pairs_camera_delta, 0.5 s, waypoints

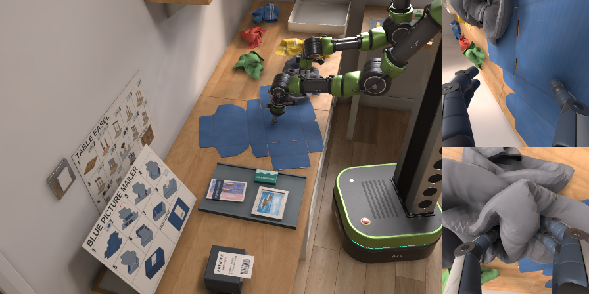R 385 -320 1978, -5 70 72, -1 72 -70, 47, tips 0 -27 146, 12 41 147, -12 32 147. L 227 -176 1805, -3 -6 100, 4 100 6, 119, tips 0 69 146, 12 -68 146, -12 -68 146. Base. Camera 1221, -10 -71 -70

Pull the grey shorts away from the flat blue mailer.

R: position x=+0 y=+1 z=+1 rotation rx=+0.0 ry=+0.2 rz=-0.1 grip=-23 thumb thumb_x=+0 thumb_y=+10 thumb_z=+0 index index_x=+0 index_y=+0 index_z=+0 middle middle_x=+0 middle_y=-9 middle_z=+0 | L: position x=+2 y=+6 z=+4 rotation rx=+0.6 ry=+0.2 rz=+0.1 grip=+7 thumb thumb_x=+0 thumb_y=+19 thumb_z=-8 index index_x=+0 index_y=+0 index_z=+0 middle middle_x=+0 middle_y=+0 middle_z=+0 | base forward=+0 left=+0 turn_left=+0.0
